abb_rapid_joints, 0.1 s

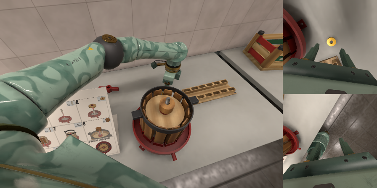R joints 132 70 -127 124 -111 99 -160, 368 -329 1105, 0 0 -100, -1 -100 0, 60. L joints 84 7 -105 47 119 -86 159, 579 98 926, -2 0 -100, 100 6 -2, 68. Torso joints 404. Base. Head 25 52. Camera 113 32 1434, 56 26 -79, 43 -90 0
T_ROB_R: MoveAbsJ [131.9,70.1,-127.5,124.1,-110.9,98.5,-160.3], vmax, fine, tool0;
T_ROB_R: g_MoveTo 59.8;
T_ROB_L: MoveAbsJ [84.5,7.4,-104.8,47.1,119.5,-85.9,158.6], vmax, fine, tool0;
T_ROB_L: g_MoveTo 67.6;
Set_torso [403.8];
Set_base [0.0,0.0,0.0];
Set_head [25.4,51.9];

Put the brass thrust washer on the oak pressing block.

T_ROB_R: MoveAbsJ [131.8,70.0,-127.5,124.0,-110.9,98.5,-160.3], vmax, fine, tool0;
T_ROB_L: MoveAbsJ [82.4,5.4,-104.9,42.4,118.3,-84.2,158.7], vmax, fine, tool0;
Set_head [25.3,51.9];
